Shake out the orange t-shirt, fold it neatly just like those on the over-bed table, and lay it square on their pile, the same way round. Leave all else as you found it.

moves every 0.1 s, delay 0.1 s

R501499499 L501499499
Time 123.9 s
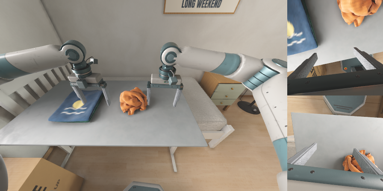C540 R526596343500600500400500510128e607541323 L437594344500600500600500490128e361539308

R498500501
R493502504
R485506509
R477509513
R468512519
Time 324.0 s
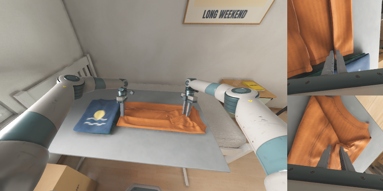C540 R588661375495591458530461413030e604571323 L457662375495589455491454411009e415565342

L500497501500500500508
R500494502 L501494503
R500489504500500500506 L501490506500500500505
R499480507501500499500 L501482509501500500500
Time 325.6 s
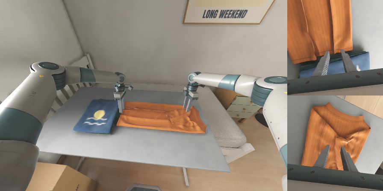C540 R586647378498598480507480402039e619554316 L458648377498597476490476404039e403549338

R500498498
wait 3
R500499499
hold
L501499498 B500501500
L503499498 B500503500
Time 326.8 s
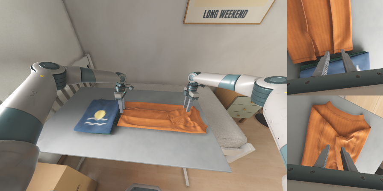C540 R586647378498598479507479402039e618554316 L459648377498597476490476404039e403549339

L512499495 B502511500
L514499495 B502512500
L516499495 B502513500
L517499495 B502513500
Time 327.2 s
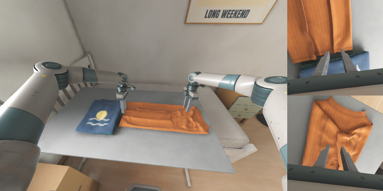C540 R586647378498598479507479402039e618554317 L463648376498597476490476404039e406550340

L518499494 B503515500
L519499494 B503516500
L520499494e516501505 B503516500
L521499493e517500505 B503516500
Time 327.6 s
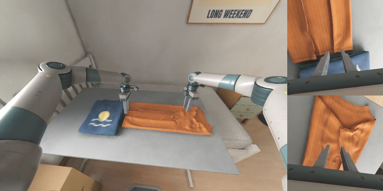C540 R586647378498598479507479402039e618554317 L469648374497597476490476404039e409550341

L522499493e518499505 B503517500
L522499493 B503518500
L522499493 B502518500
L521499493 B502517500
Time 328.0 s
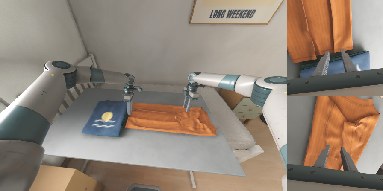C540 R586647378498598479507479402039e618554317 L476649372497597476490476404039e414549342

L522499493 B503517500
L522499493 B503517500
L521499494 B503516500
L519500494 B502515500
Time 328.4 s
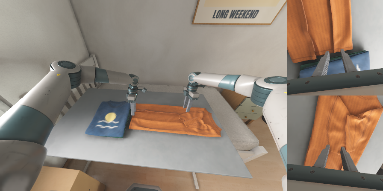C540 R586648378498598479507479402039e619554316 L484649370497597476490476404039e419550343

L519499493 B503515500
L518499494 B502514500
L516499494 B502513500
L515499495e516502503 B502511500
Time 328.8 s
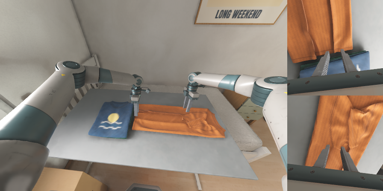C540 R586647378498598479507479402039e618554316 L489649369498597476490476404039e423551344

L514499495e514500502 B502510500
L512499496 B501509500
L510499496 B501508500
L508498497 B501506500
